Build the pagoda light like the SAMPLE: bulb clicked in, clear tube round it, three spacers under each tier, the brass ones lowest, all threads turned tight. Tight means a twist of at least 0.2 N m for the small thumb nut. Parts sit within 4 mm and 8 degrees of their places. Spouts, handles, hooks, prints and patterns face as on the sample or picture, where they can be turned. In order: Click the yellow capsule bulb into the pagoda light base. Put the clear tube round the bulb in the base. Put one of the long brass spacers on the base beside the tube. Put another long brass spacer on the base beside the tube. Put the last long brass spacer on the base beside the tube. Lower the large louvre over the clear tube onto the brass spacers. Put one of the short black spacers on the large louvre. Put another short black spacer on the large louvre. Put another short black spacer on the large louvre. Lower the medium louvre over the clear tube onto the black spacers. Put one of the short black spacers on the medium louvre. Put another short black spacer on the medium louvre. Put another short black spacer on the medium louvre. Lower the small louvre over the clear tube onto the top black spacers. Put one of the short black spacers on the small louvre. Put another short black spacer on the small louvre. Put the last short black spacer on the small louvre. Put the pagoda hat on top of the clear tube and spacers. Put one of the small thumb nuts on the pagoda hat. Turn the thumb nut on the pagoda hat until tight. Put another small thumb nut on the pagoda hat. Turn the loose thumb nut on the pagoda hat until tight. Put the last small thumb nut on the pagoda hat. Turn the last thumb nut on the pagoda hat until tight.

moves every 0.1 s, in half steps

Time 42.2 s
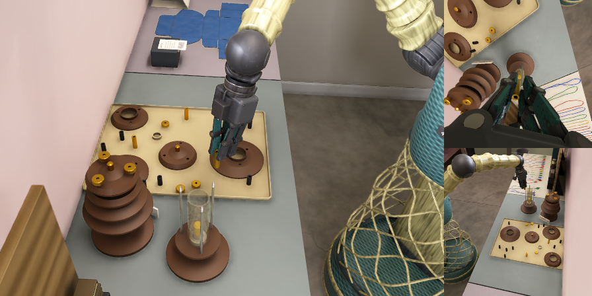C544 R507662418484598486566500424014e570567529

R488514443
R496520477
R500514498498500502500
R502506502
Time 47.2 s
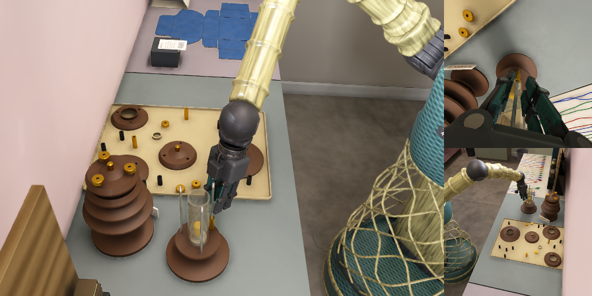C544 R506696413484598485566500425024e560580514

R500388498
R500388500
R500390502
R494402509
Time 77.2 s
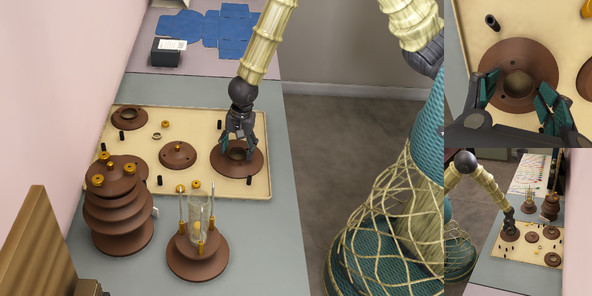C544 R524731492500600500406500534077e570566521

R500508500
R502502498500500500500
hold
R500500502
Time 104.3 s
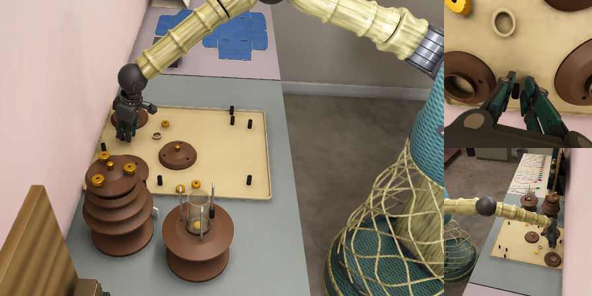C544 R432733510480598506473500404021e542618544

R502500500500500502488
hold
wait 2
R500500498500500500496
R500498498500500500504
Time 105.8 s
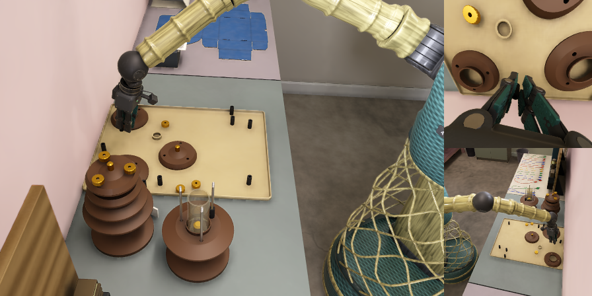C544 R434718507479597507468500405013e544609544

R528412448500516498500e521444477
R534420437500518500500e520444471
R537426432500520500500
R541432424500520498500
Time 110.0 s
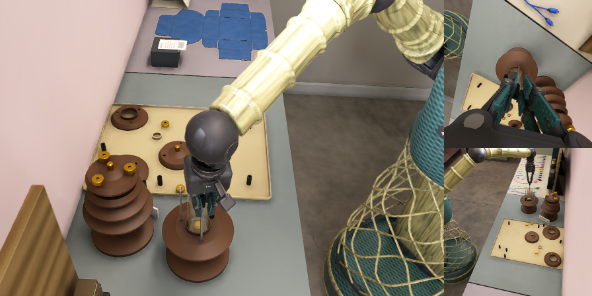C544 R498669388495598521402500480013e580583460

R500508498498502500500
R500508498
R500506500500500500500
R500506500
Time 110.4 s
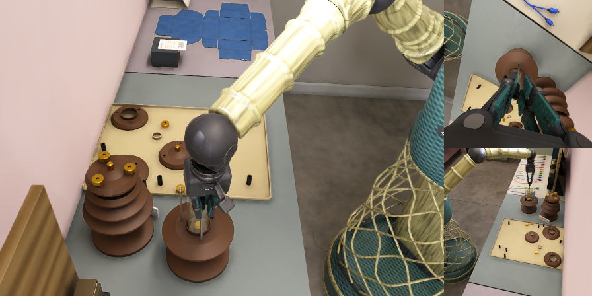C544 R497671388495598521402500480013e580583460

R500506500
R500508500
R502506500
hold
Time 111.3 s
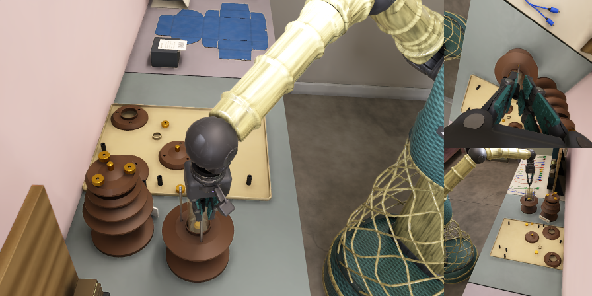C544 R498674388495598521402500480013e579584459

R500566500
R500588500
R502600500
R500594500
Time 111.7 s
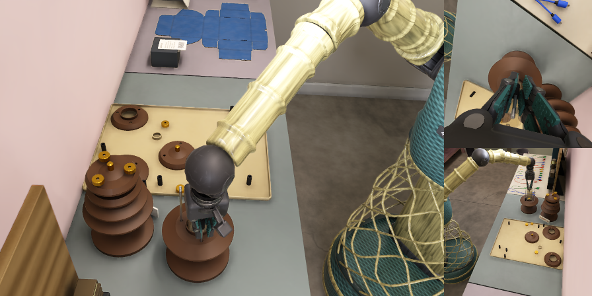C544 R498688388496598521402500480013e576590458

R500572500
R502546500
R502520500
hold
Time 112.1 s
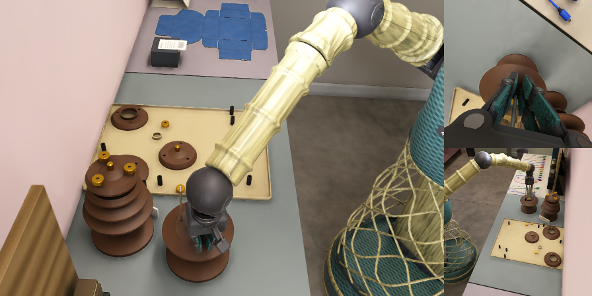C544 R498702388495598521402500480013e574595456

hold
R500502500500500500511
hold
hold
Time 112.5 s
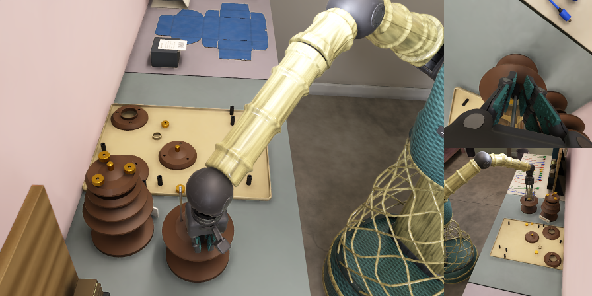C544 R498703388495598521402500480024e574595456

hold
hold
hold
hold
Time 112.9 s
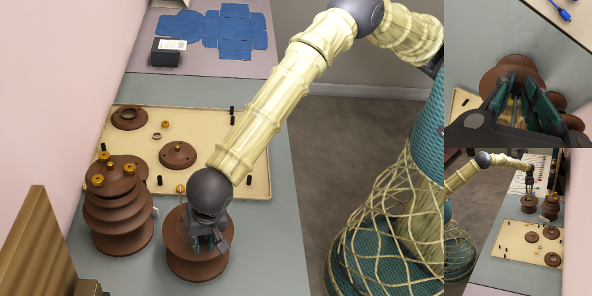C544 R498703388495598521402500480024e574595456

R500484500
R500464500
R500434500
R502412500
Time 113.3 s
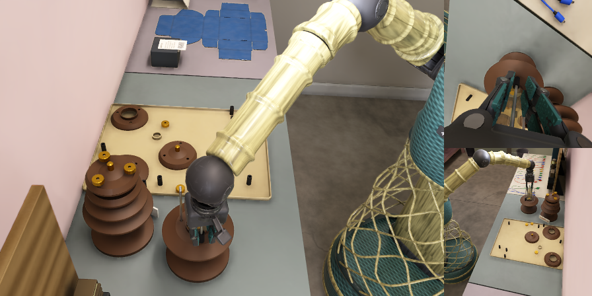C544 R497692388495598521402499480024e575592457

R502400500
R502394500
R500396500
R501406506
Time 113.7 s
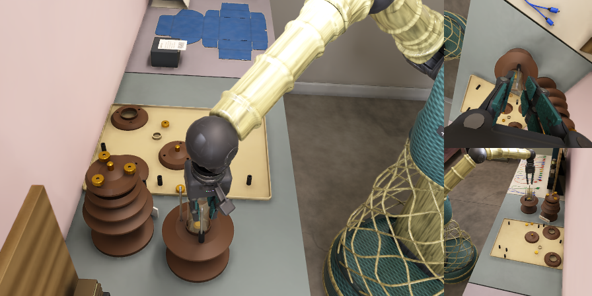C544 R498670388495598521402499480024e579583460

R509436536500504500500
R518468568500508500500
R523490594500512500500
R526502601500514498500
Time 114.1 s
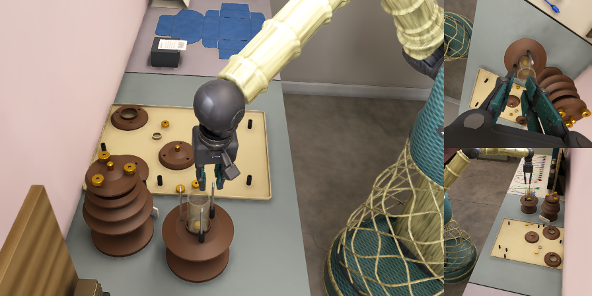C544 R502664404496598521401499487024e584571470

R527512603500516498500
R525516602500518500500
R527518603500518500500e514458564
R527520603502520498504e513464561
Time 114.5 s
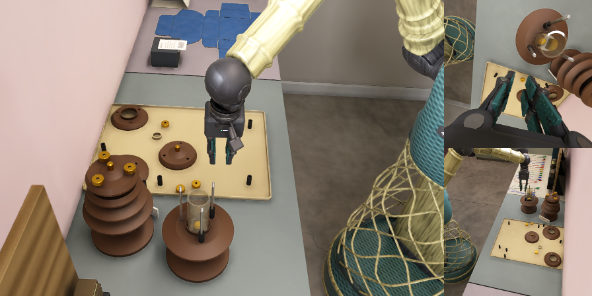C544 R508668426499598521400499500024e588559485

R526522601502522498500
R524524600500522498500
R526526601500522500500
R526528601502522500500
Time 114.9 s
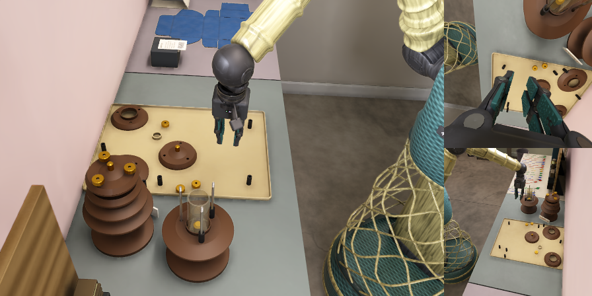C544 R513673448503598520401499516028e591553497

R526528599502522498500
R527530597500524498500
R526534599500524500500
R524534598502522500500
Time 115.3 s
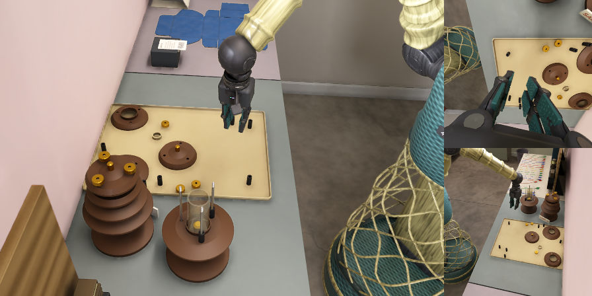C544 R519681470507598520406500533028e593548507

R525536596502522498500
R525538594500524498500
R525542594500522500500
R525544596502522500500
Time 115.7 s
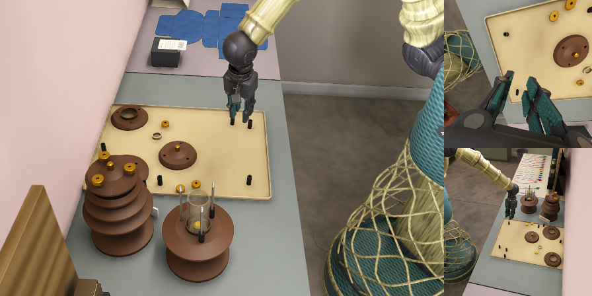C544 R524690491510598518413500549028e594547516

R525544592502522500500
R524548590502520500500
R524552588502518500500
R523556586500518500500
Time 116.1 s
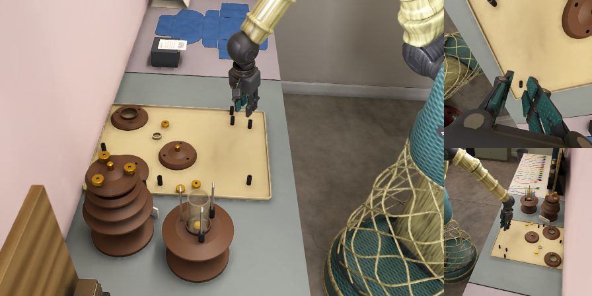C544 R529701511513598517421500561028e591548522

R521564581500518500500
R520570575502516500500
R517576562502514500500
R513576547502512500500
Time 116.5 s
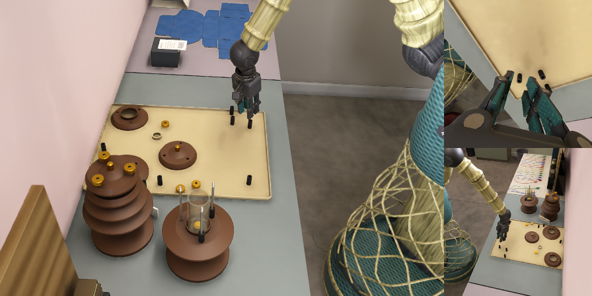C544 R533717526515598515429500570028e583554527

R507560528
R502538511500502500500
R502516502
R502506500
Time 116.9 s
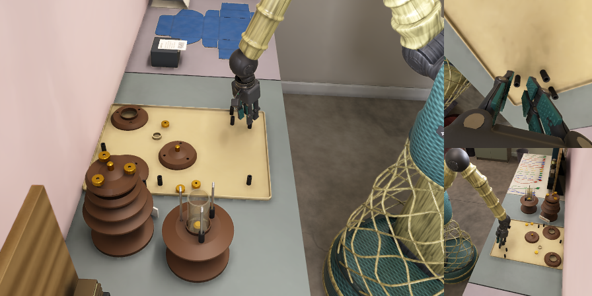C544 R534725529516598515431500572028e577560527

hold
hold
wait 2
R500506498
R498516498
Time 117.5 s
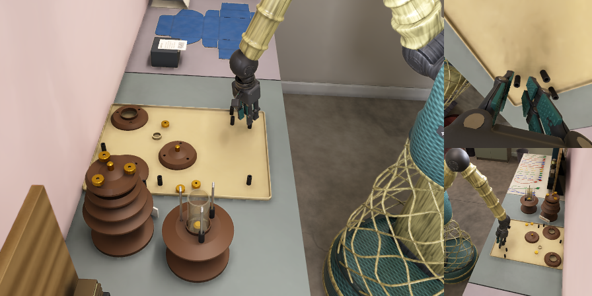C544 R534725528515598515430500572028e576560527

R498528500
R498536500
R500530498
R500518498500500500493
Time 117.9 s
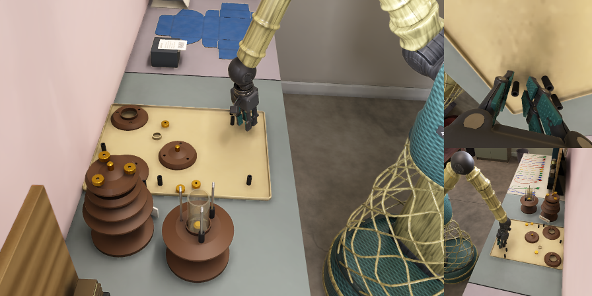C544 R533732528516598515430500572028e571565525

hold
R502502500
R502502500500500500488
hold
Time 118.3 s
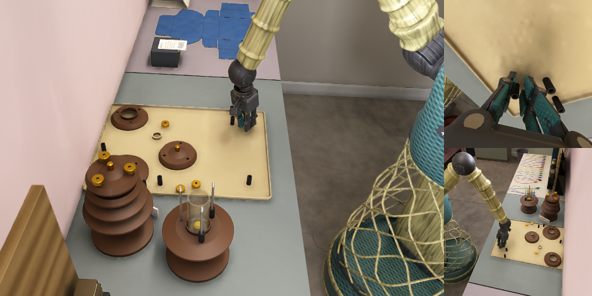C544 R533733528516598515430500572013e570566525

hold
hold
R500500498500500500496
R500500498500500500504
hold
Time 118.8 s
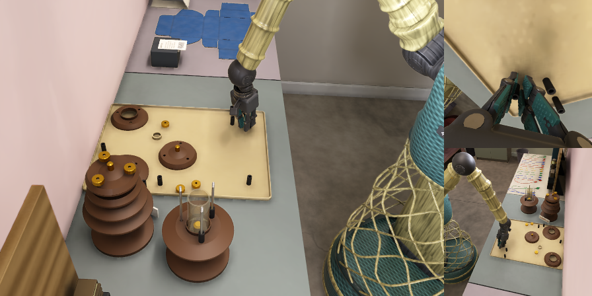C544 R533733528516598515430500572013e570566525

hold
hold
hold
R500484500
R500466498
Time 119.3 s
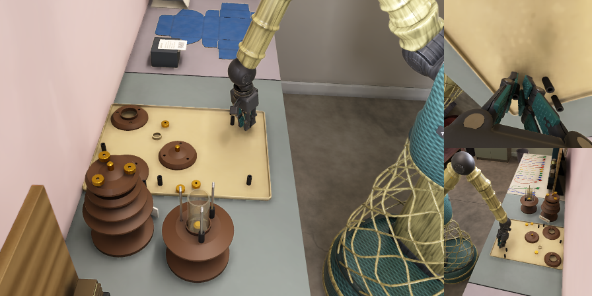C544 R533731528516598515430500572013e571565525

R496438487500504500500
R491418474500510500500
R482410456500514500500
R475414440500518500500
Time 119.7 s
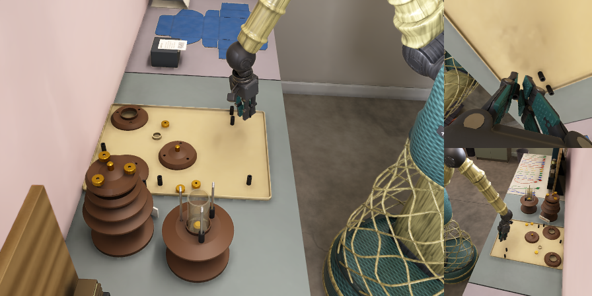C544 R530714521516598513436500577013e581556526

R469422429500520500500e533474476
R466430422500522498500e524482472
R464436420500524500500
R463442416500524500500
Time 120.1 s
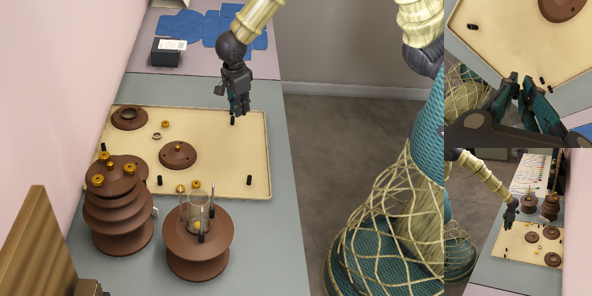C544 R523699505518598511451500587013e588551518

R461446413500524500500
R462450411498524500500
R462452411498526500500
R462452409498528500500
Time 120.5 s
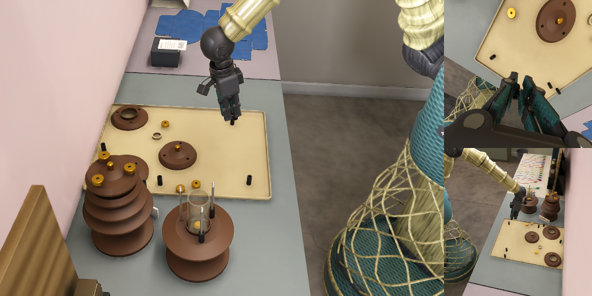C544 R514687485521598507468500595013e589551508

R460456409500528500500
R459460407500526500500
R461462407500526502500
R461464407500528502500
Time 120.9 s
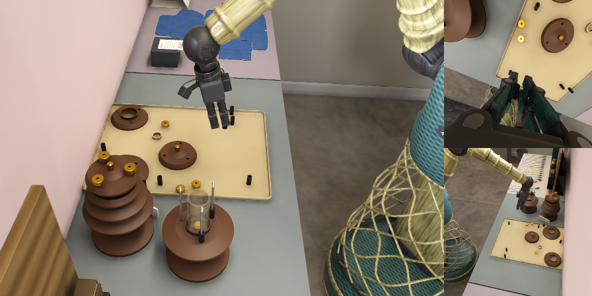C544 R505678465521598503488499599013e589555495

R461464407498526500500
R459466405498526500500
R457470404498526502500
R459472405500524502500
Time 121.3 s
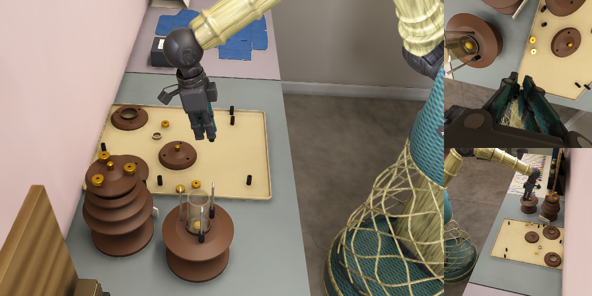C544 R496671444522598499508500600013e586561484

R459472405500522500500
R457476404498522500500
R457482404498522502500
R457484402500520502500
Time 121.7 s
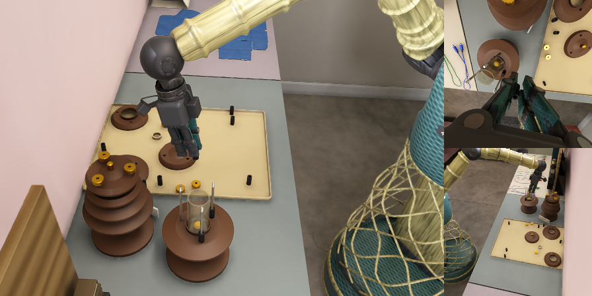C544 R487666423521598495524499597013e581572473

R459492405500516502500
R461504413498512500500
R474516446498508500500
R488524479
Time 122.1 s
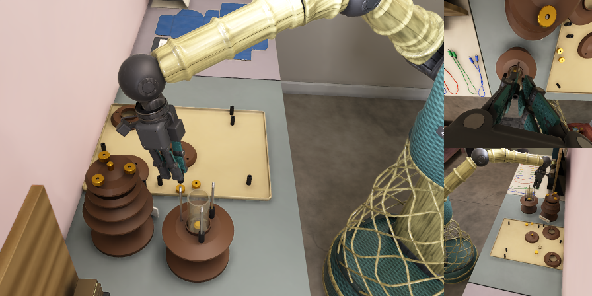C544 R480668408521598494532499595013e574586464

R498516498
R502506500
R500502500
hold
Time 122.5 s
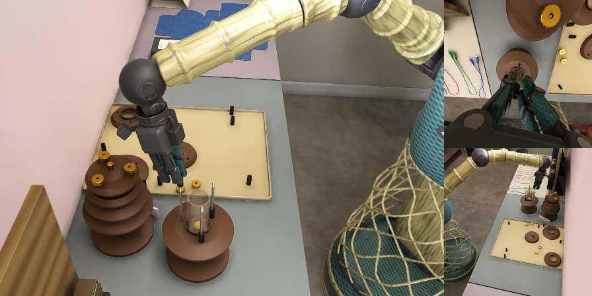C544 R480669408521598493532500595013e574587464

hold
hold
hold
R500504500
R500508500
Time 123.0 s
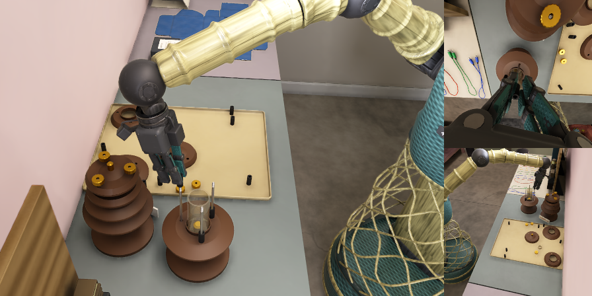C544 R480670408521598493532500595013e574587464

R502510498
R502508498
R500506500
R500506500
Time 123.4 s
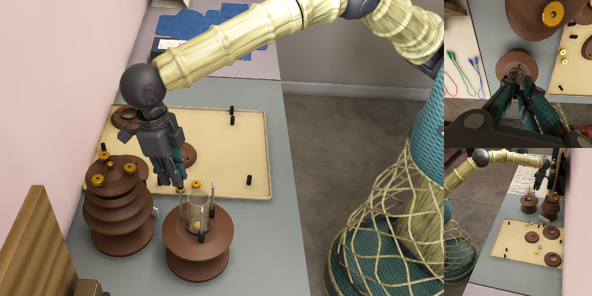C544 R480672408521598493532500595013e573588463

R500506500
R500506500
hold
hold
R502500500
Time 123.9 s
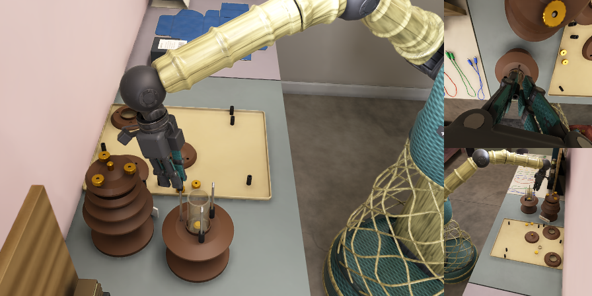C544 R480673408521598493532500595013e573588463

hold
R500502500
R500514500
R500534500
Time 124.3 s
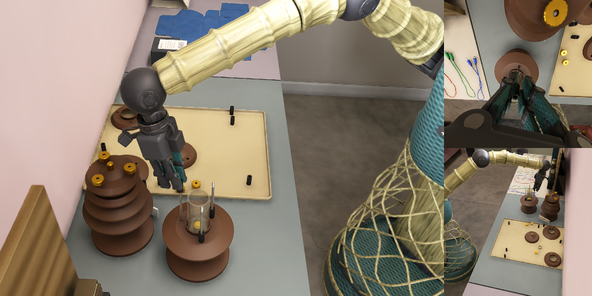C544 R480675408520598493532500595013e573589463

R500564500
R502588500
R500600500500500502500
R500596500
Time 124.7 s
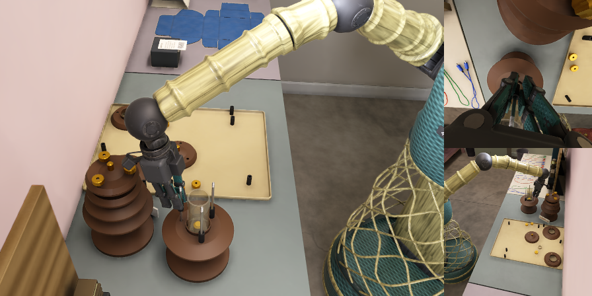C544 R480694408520598493532500595013e570595462

R502572500
R502544500
R502520500
hold
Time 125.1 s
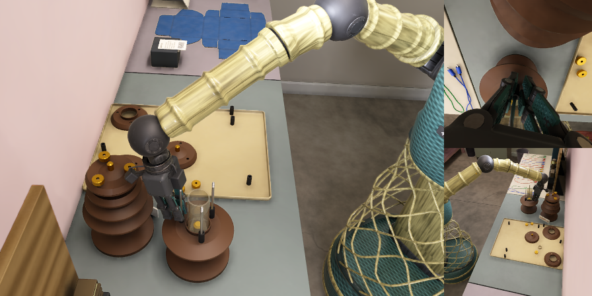C544 R480703408520598493532500595013e568599460

hold
R500502500500500500511
hold
hold
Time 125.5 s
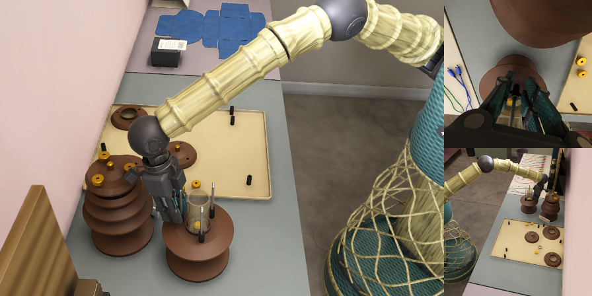C544 R480703408520598493532500595024e568599460

hold
hold
hold
hold
R500482500
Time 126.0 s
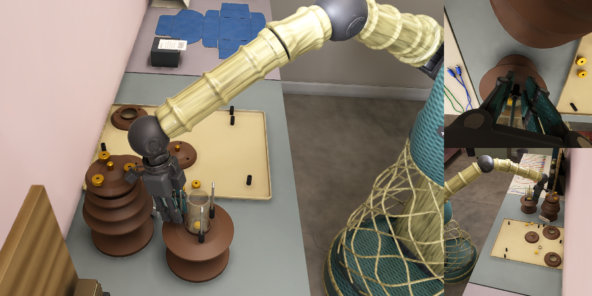C544 R480703408520598493532500595024e568599460

R502462500
R502432500
R500410498
R500396498
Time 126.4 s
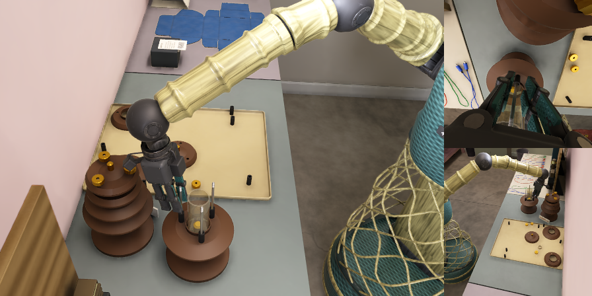C544 R480690408520598493532500595024e571593462

R500392500e519464506
R497394506
R492400513502498500500
R472420540502496500500
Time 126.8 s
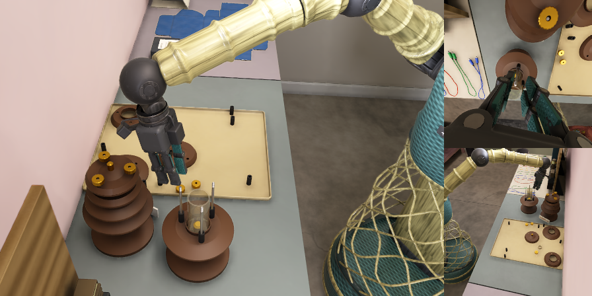C544 R479667409519598494532500595024e574586464

R455442567502494502500
R443464585502490502500
R441478589501490504540
R439492588501490506540
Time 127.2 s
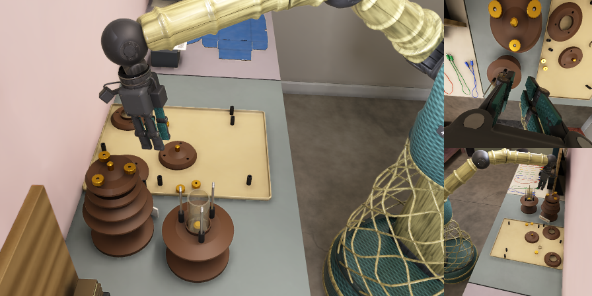C544 R468657426517598496526500597029e569586473

R439504588501488506540
R439516588503488507528
R441528587503488507500
R444540583501486506500
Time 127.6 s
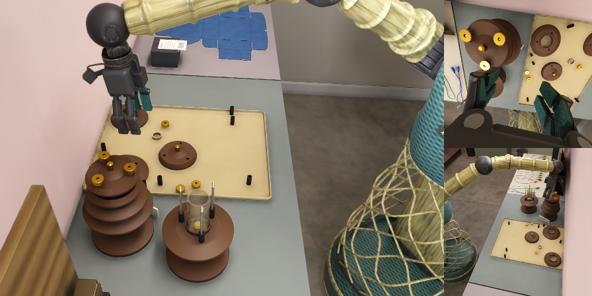C544 R454660445513599498517500599078e561590483

R447552577501486506500
R450564572502488509500
R455576565502488509500
R463582556500486508500
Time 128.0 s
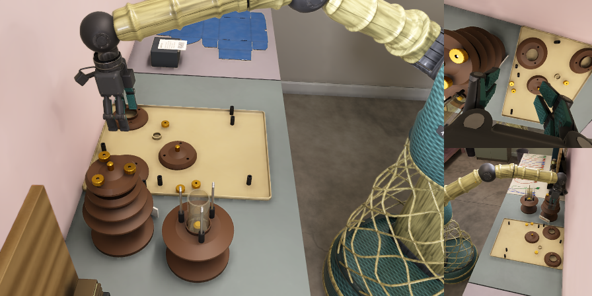C544 R443674461509600500507499600078e554598490

R469590547501486506500
R475596538501488506500
R478602528500490508500
R484604521499490508500
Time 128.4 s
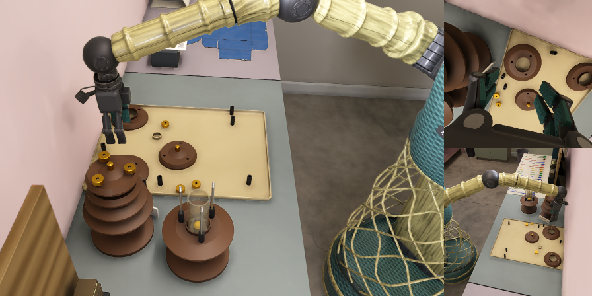C544 R437695470504600501497499600078e549607494

R488604518499490506500
R493602513501492506500
R497594506501492506500
R500568500
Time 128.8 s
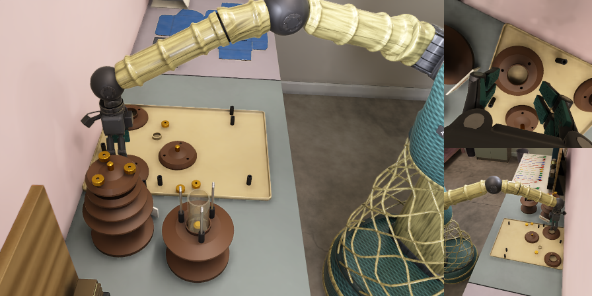C544 R435718473500600501490499600078e545616494

R500542500
R500520500
hold
R502500498
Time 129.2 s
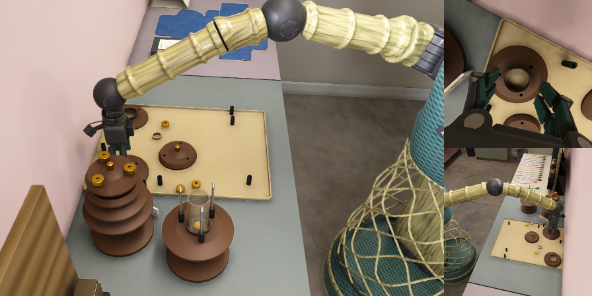C544 R435724473500600501490499599078e544620494

hold
hold
hold
R502506500
R502514498
